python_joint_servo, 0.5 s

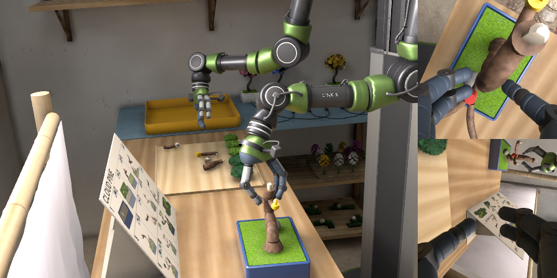R joints 52 6 80 26 -94 -127, 409 -389 200, 32 85 -41, -2 44 90, 26, tips 0 -22 145, 12 21 146, -12 22 146. L joints -20 -1 93 -29 -63 -157, 494 154 169, -5 27 -96, 100 4 -4, 34, tips 0 25 145, 12 -26 146, -12 -25 146. Torso joints 784. Base. Camera 1070 1118 734, -38 -86 -34, -90 43 -6
right.servo_j([0.912, 0.100, 1.404, 0.451, -1.647, -2.224])
right.gripper.move(0.026)
right.move_thumb(0.000, -0.022, 0.145)
right.move_index(0.012, 0.021, 0.146)
right.move_middle(-0.012, 0.022, 0.146)
left.servo_j([-0.350, -0.016, 1.630, -0.500, -1.099, -2.740])
left.gripper.move(0.034)
left.move_thumb(0.000, 0.025, 0.145)
left.move_index(0.012, -0.026, 0.146)
left.move_middle(-0.012, -0.025, 0.146)
torso.move(0.784)
base.move(0.000, 0.000, 0.000)

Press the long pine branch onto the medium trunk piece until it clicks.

right.servo_j([0.842, 0.034, 1.678, -0.037, -1.566, -2.208])
right.gripper.move(0.028)
right.move_thumb(0.000, -0.023, 0.146)
right.move_index(0.012, 0.022, 0.147)
right.move_middle(-0.012, 0.022, 0.147)
left.servo_j([-0.355, 0.162, 1.708, -0.502, -1.407, -2.773])
left.gripper.move(0.035)
left.move_thumb(0.000, 0.026, 0.145)
left.move_index(0.012, -0.026, 0.147)
